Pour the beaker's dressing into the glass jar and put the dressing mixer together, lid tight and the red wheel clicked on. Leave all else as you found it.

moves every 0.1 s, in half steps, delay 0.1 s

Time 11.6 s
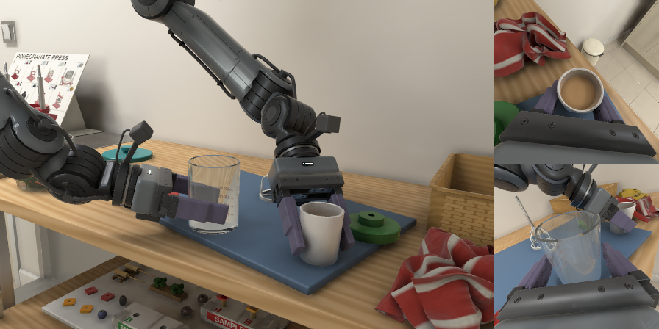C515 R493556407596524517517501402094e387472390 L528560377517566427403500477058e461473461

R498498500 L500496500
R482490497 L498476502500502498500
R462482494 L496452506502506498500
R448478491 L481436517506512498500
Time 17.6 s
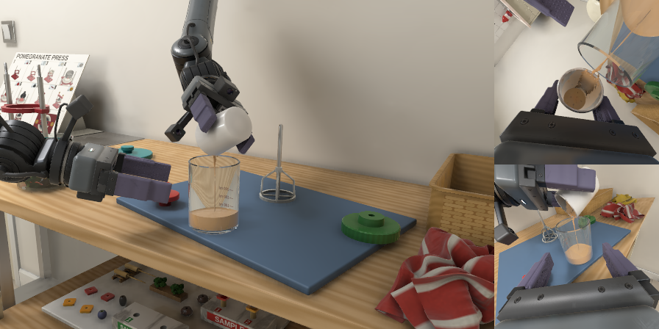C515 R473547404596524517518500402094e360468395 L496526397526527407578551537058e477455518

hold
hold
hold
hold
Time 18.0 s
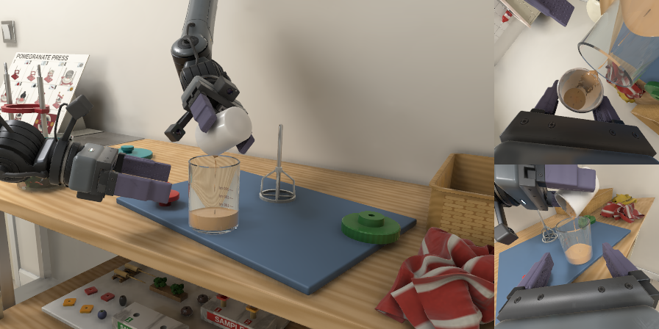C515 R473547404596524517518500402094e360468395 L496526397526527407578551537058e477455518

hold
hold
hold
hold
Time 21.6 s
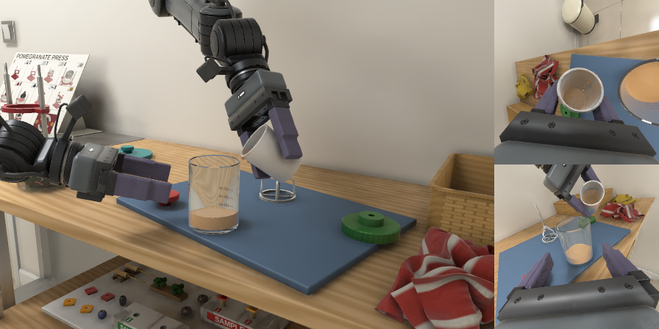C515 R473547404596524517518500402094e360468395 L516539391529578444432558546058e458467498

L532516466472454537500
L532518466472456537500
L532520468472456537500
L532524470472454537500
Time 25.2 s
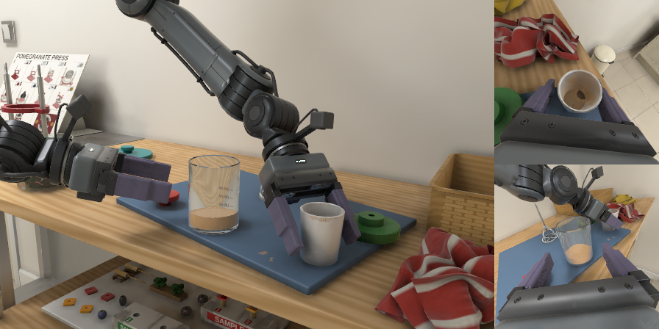C515 R473547404596524517518500402094e360468395 L529556377532566432409500458080e452472462

L488432529514528471500
L479430553522544455500
L472434573529552445500
L466442584533556440500
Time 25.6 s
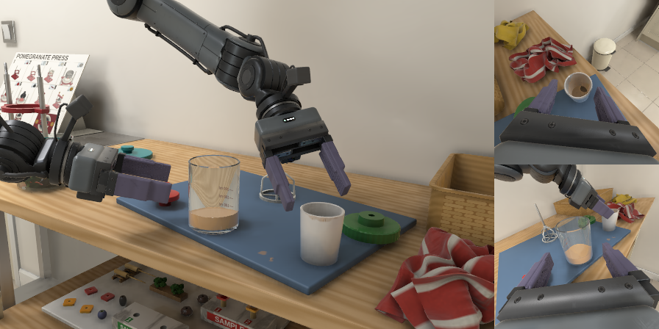C515 R473547404596524517518500402094e360468395 L525541389532566433407534489070e445470480

L463448590537558438500e485464629
L463454594541558438500
L465458596545556438500
L465464596553556441500
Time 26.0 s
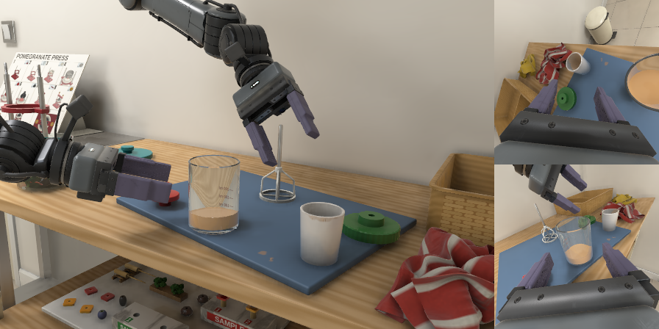C515 R473547404596524517518500402094e360468395 L516529412538571441445569548070e441460507

L465468598561554441500
L469472599565552445500
L471482593567546451500
L476490585568540455500
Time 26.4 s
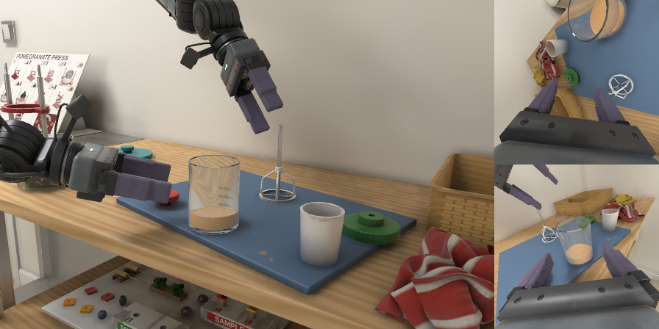C515 R473547404596524517518500402094e360468395 L509524433550578462498545589070e438447523

L478506577572536462500
L482518567568530467500
L490520542547520478500
L495516520527510489500
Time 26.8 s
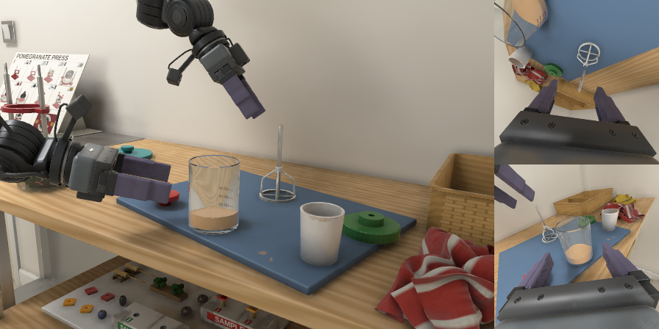C515 R473547404596524517518500402094e360468395 L506527445560578484522503597070e431446521

L500508506510502495500
hold
L500502500500500500500
hold
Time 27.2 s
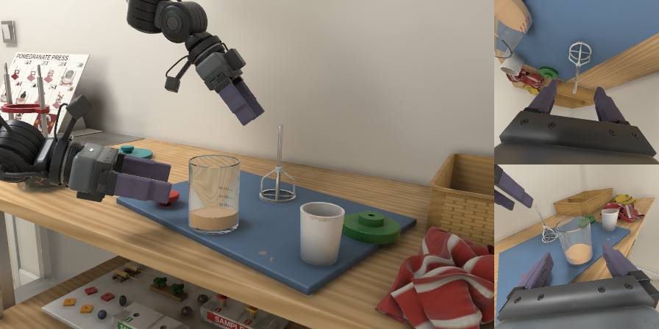C515 R473547404596524517518500402094e360468395 L506527446562577485523501597070e430447520

L502500498
L506502498500500500462
L520510497
L534520494502498500500
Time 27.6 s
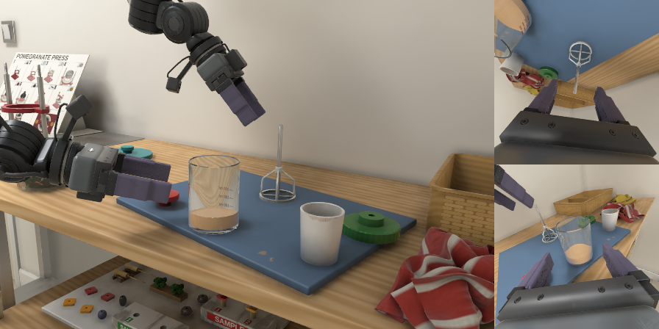C515 R473547404596524517518500402094e360468395 L509529445562577486522500597070e432448519

L547526490
L547528490
L542526492e536522492
L534522494
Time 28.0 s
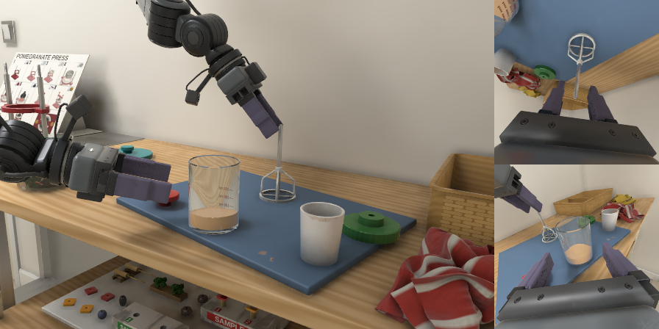C515 R473547404596524517517500402094e360468395 L519535443562578487522500598032e438454515

L524516495
L512510497
L506504498
L502500500
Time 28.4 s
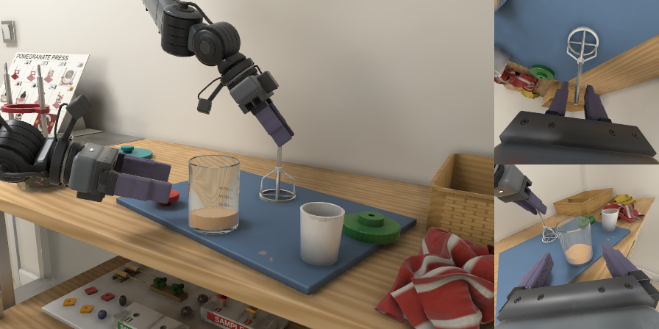C515 R473547404596524517518500402094e360468395 L522537443562578487522500598032e441456514

hold
L500500500500500500468
L500500500
hold
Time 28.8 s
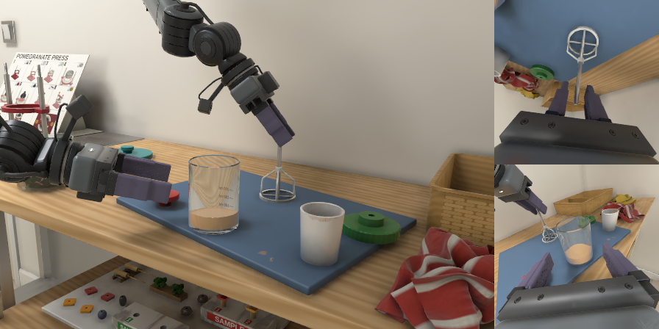C515 R473547404596524517518500402094e360468395 L522537443562578487522500598032e441456514

hold
hold
hold
hold
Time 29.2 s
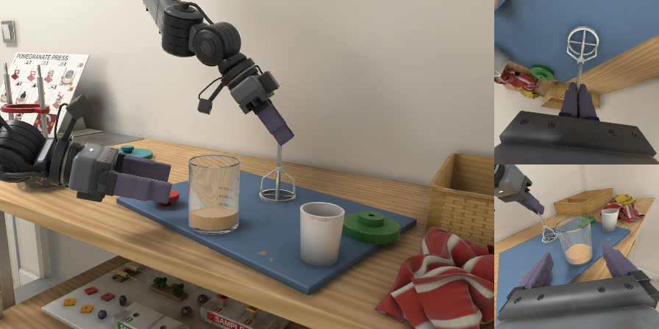C515 R473547404596524517518500402094e360468395 L522537443562578487522500598007e441456514

hold
L500494500500502500500
L498472498500506500500
L496450494500514500500
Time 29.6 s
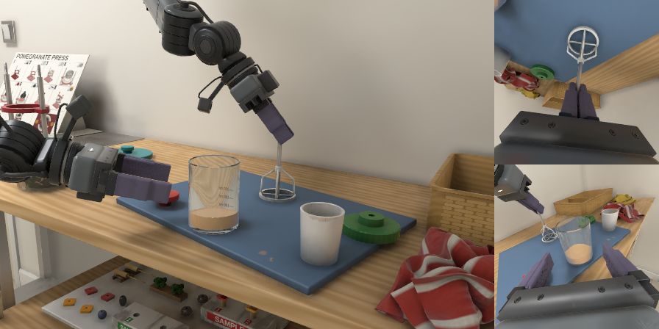C515 R473547403596524517518500402094e360468395 L521534442561578485524500597007e441455516

L491434486500526500500
L483426473500534500500
L472430460500538500500
L465438450500538500500
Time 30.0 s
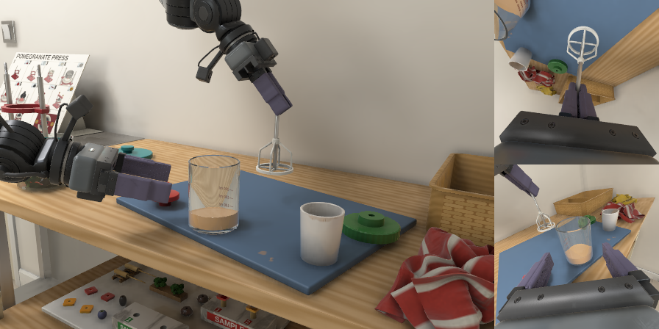C515 R473547404596524517518500402094e360468395 L516517435555578469550499587007e445447526

L459448444500538500500
L455456438498538500500
L451466433498538500500
L447474431500536500500
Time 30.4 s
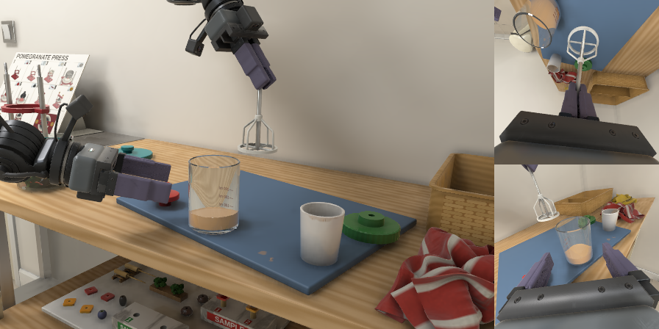C515 R473547404596524517518500402094e360468395 L507509423545578456570500571007e450446529

L446482429500536500500
L445490431500538500500
L451502437500536500500
L459512448500530502500
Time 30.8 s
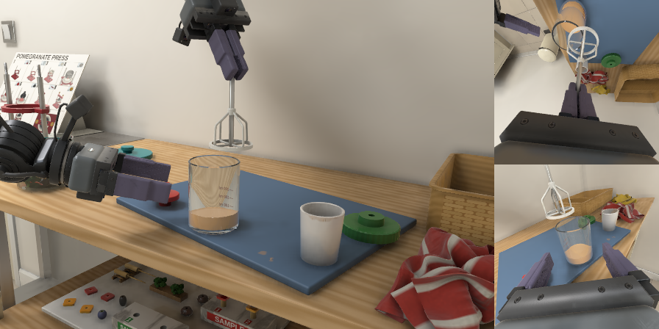C515 R473547404596524517517500402094e360468395 L494507407530578445588499547007e455451524

L472512466498520502500
L487510485500510500500
L494506496500504500500
hold
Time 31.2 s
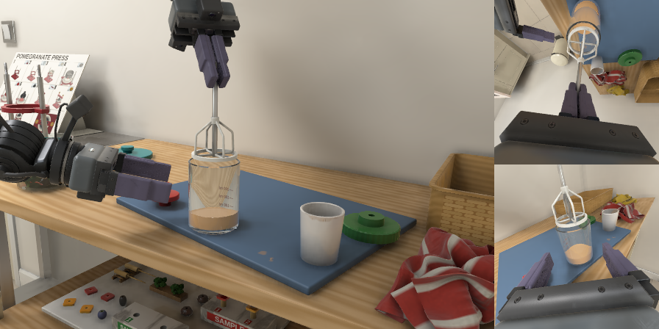C515 R473547404596524517518500402094e360468395 L491509403526578442592500540007e458453522

hold
hold
L502508502
L502516502
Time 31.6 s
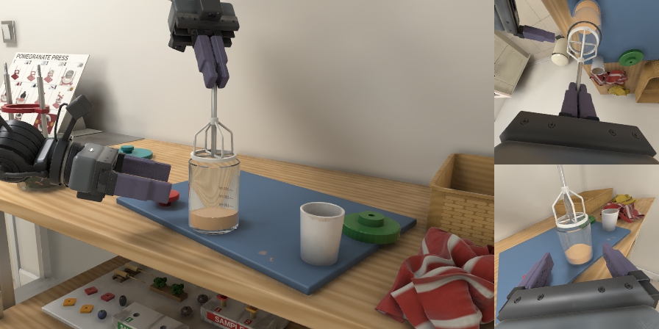C515 R473547404596524517518500402094e360468395 L491510404525578442592500540007e458453523

L502522502
L500528500
L500544500
L500562500
